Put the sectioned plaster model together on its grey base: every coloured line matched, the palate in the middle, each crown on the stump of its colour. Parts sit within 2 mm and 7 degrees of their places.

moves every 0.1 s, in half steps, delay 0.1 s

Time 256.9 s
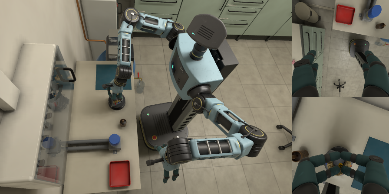C561 R479758383469594487459499591000t519493608i519507608m481509609r481492609e500683463 L543698281500600500476500597112t519566631i519434631m481434631r481566631e616662297

R511520480
R505516495
hold
hold
R502500502
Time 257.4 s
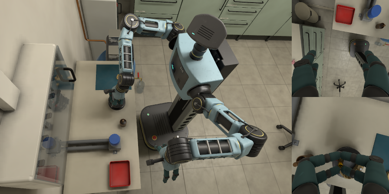C561 R481762378468594488465500594000t519493608i519507608m481509609r481492609e500685457 L543698281500600500476500597112t519566631i519434631m481434631r481566631e616662297

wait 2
R502500502
R502502502
R502504502
R502506502
R502506502
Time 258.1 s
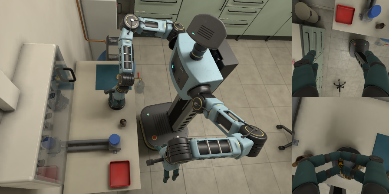C561 R481762378468594488465500594000t519493608i519507608m481509609r481492609e500685457 L543698281500600500476500597112t519566631i519434631m481434631r481566631e616662297

R502506502
R500506502
hold
R502504502
hold
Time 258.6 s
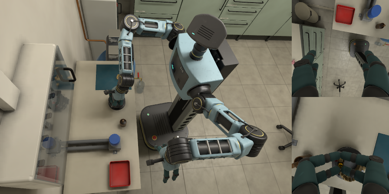C561 R481764377468594488465500594000t519493608i519507608m481509609r481492609e500686456 L543698281500600500476500597112t519566631i519434631m481434631r481566631e616662297

R502500502
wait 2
Rt500499500i500500499r500501499
Rt500497500i500503500m500501499r500498499
Rt500493501i500506501m500505500r500495500
Rt500493501i500507501m500506500r500494500
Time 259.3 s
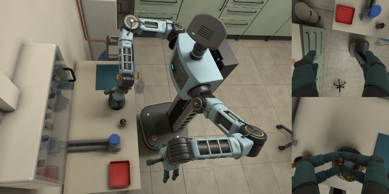C561 R481764377468594488465500594001t519492608i519508608m481509608r481491608e500686456 L543698281500600500476500597112t519566631i519434631m481434631r481566631e616662297

hold
hold
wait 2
R502494502
R502486502
R501474504500502500500
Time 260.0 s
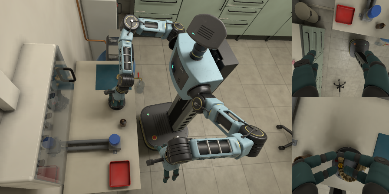C561 R481764377468594488465500594013t519485609i519515609m481514609r481485609e500686456 L543698281500600500476500597112t519566631i519434631m481434631r481566631e616662297

R503462507
R505458519500506500500
R512462538500510500500e505468529
R517472568500518500500e504470549
R523486595500526500500e505474570
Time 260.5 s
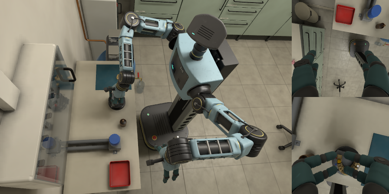C561 R482758379467594489468500595013t519485609i519515609m481514609r481485609e500682459 L543698281500600500476500597112t519566631i519434631m481434631r481566631e616662297

R529500618500532498500e507482584
R533512635500538498500
R536526642502540498500
R536538642502540498500
R536550638502538498500
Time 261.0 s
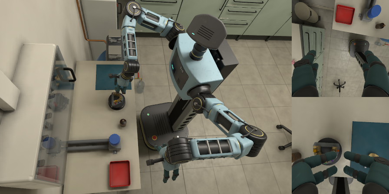C561 R487757401466594495488501599013t519485609i519515609m481514609r481485609e502678475 L543698281500600501476500597112t519566631i519434631m481434631r481566631e616662297

R534560627502536500500
R529568608502530500500
R523572583502524500500e505532541
R517566555500516498500e501528518
R511552532e497522504
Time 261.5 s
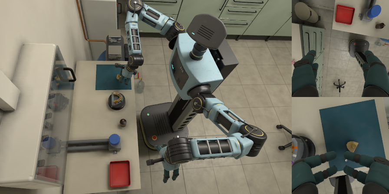C561 R493769424466594503510500599013t519485609i519515609m481514609r481485609e505684491 L543698281500600500476500597112t519566631i519434631m481434631r481566631e616662297

R508536515e496516497
Re498510500
R503508505
hold
hold
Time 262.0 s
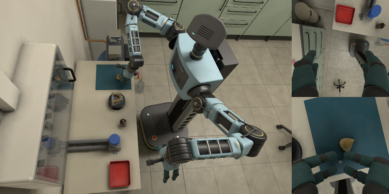C561 R494776428467594504514500599013t519485609i519515609m481514609r481485609e504687492 L543698281500600500476500597112t519566631i519434631m481434631r481566631e616662297

hold
R500510500500490500500e499518504
R498520498502482502500e498532512
R498528498e495534505
R500532500500490502500
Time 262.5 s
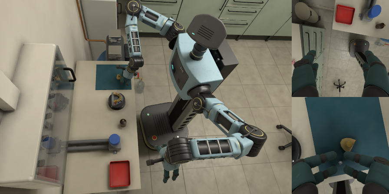C561 R494778427466594503509500600013t519485609i519515609m481514609r481485609e504688492 L543698281500600500476500597112t519566631i519434631m481434631r481566631e616662297

R500526502
R502520502
R502512502
hold
hold
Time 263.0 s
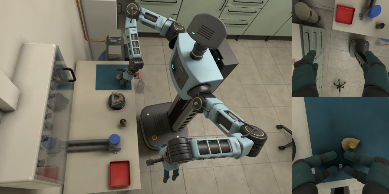C561 R494782427466594502506500600013t519485609i519515609m481514609r481485609e503693492 L543698281500600500476500597112t519566631i519434631m481434631r481566631e616662297

Rt500505500i500495500m500495500r500505500
hold
Rt500505500i500495500r500505500
Rt500505500i500495500m500495500r500505500
Rt500505500i500495500m500495500r500505500
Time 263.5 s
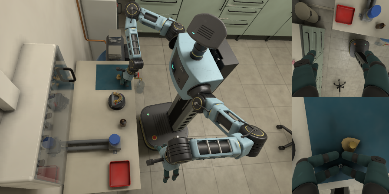C561 R494782427466594502506500600003t519490609i519510609m481510609r481490609e503693492 L543698281500600500476500597112t519566631i519434631m481434631r481566631e616662297

Rt500505500i500495500m500495500r500505500
Rt500500499i500499499m500499499r500501499
Rt500500498i500499498m500498498r500502498
Rr500502497
Rm500498498
hold
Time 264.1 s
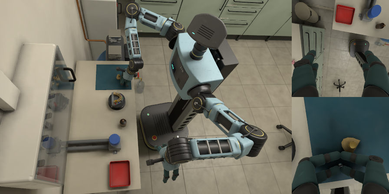C561 R494782427466594502506500600000t519493608i519507608m481508609r481492609e503693492 L543698281500600500476500597112t519566631i519434631m481434631r481566631e616662297

hold
R502498502
R502492502
R502484502
R500466498
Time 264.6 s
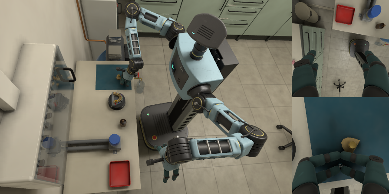C561 R494782427466594502506500600000t519493608i519507608m481508609r481492609e503693492 L543698281500600500476500597112t519566631i519434631m481434631r481566631e616662297

R499450494
R493430479500502500500
R486418461500504500500
R476414437500506500500e490458448
R467418418500508500500e485458429
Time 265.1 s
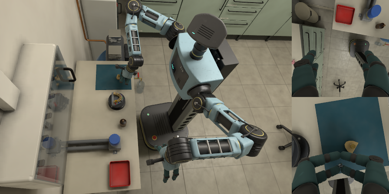C561 R492771424465594502507500600000t519493608i519507608m481508609r481492609e504688492 L543698281500600500476500597112t519566631i519434631m481434631r481566631e616662297

R462430399500510500500e481466408
R459442390500510500500e482476400
R459460390500510500500
R464476397498510500500
R469496414498508500500
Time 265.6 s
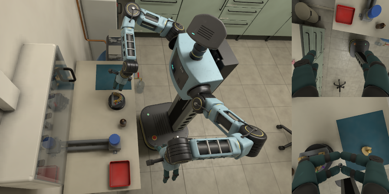C561 R484759404466594506514499599000t519493608i519507608m481508609r481492609e501682476 L543698281500600500476500597112t519566631i519434631m481434631r481566631e616662297

R476510435498506502500
R484520461
R493522481498502502500
hold
hold
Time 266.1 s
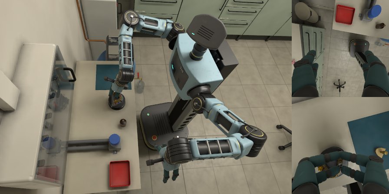C561 R480761393466594506517500599000t519493608i519507608m481508609r481492609e499684463 L543698281500600500476500597112t519566631i519434631m481434631r481566631e616662297

R502504502
hold
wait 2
R501500504
R501502504
R501504504
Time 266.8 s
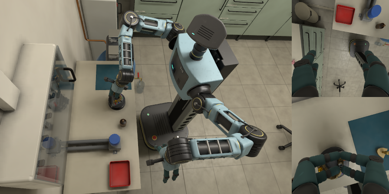C561 R480762393466594506517500598000t519493608i519507608m481508609r481492609e499685462 L543698281500600500476500597112t519566631i519434631m481434631r481566631e616662297

R501506504
R502506502
R502506502
R502506502
R502506502
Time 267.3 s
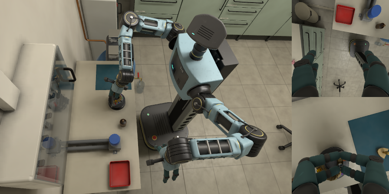C561 R480763393466594506517500598000t519493608i519507608m481508609r481492609e499686462 L543698281500600500476500597112t519566631i519434631m481434631r481566631e616662297

hold
hold
hold
hold
Rt500499500i500501500m500500499r500500499
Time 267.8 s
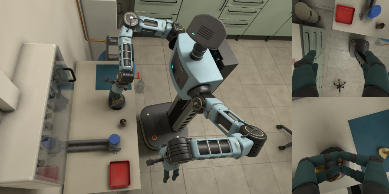C561 R480764393466594506517500598000t519493608i519507608m481509609r481492609e499686462 L543698281500600500476500597112t519566631i519434631m481434631r481566631e616662297

Rt500495501i500505501m500503500r500497500
Rt500493501i500507501m500506500r500494500
Rr500494501
Rt500496500i500504500
hold
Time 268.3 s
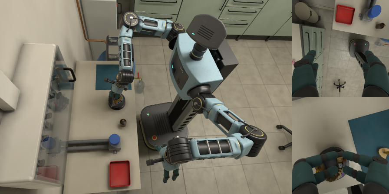C561 R480764393466594506517500598010t519487609i519513609m481513609r481487609e499686462 L543698281500600500476500597112t519566631i519434631m481434631r481566631e616662297

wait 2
R502490502
R501480504
R501466506500502500500
R500458512
R501458531502508502500
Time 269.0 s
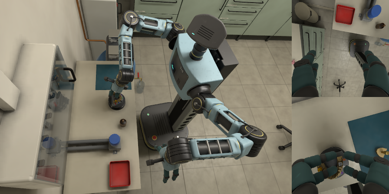C561 R480761393466594506518500598013t519485609i519514609m481514609r481485609e499685463 L543698281500600500476500597112t519566631i519434631m481434631r481566631e616662297

R501464557501516504500t500498500i500503500m500503500r500497500
R502476589501526504500
R503490616501532506500m500502500r500498500
R505506634503538507500i500501500e516490592
R505520643505540507500e519496594
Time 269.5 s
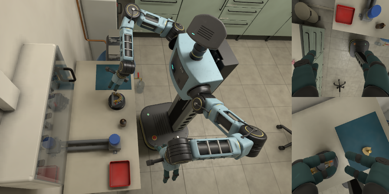C561 R480755407465593511531501595017t519483609i519517609m481517609r481483609e501681473 L543698281500600501476500597112t519566631i519434631m481434631r481566631e616662297

R506536641505540507500e520506588
R505548631505538507500
R505558608503530505500
R505562582504522503500
R504556551504514503500
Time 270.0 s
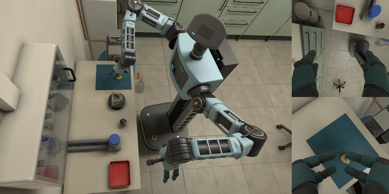C561 R481763432465591521552501585017t519483609i519517609m481517609r481483609e504683490 L543698281500600501476500597112t519566631i519434631m481434631r481566631e616662297

R503544529502508500500
hold
R503512507
hold
hold
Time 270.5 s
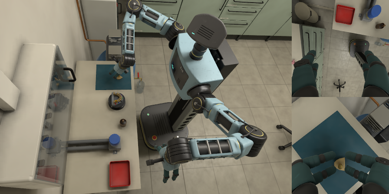C561 R481770437465591524556500583017t519483609i519517609m481517609r481483609e505687493 L543698281500600500476500597112t519566631i519434631m481434631r481566631e616662297

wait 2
R500508500
R500518500
R502528500
R502532500
R502528500
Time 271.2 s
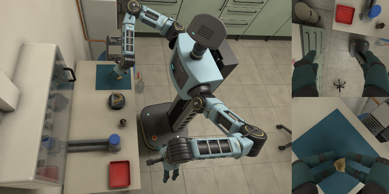C561 R481773437466591524557500582017t519483609i519517609m481517609r481483609e504688492 L543698281500600500476500597112t519566631i519434631m481434631r481566631e616662297

R502520500t500505500i500495500m500495500r500505500
hold
Rt500505500i500495500m500495500r500505500
Rt500505500i500495500m500495500r500505500
Rt500505500i500495500m500501500r500500499
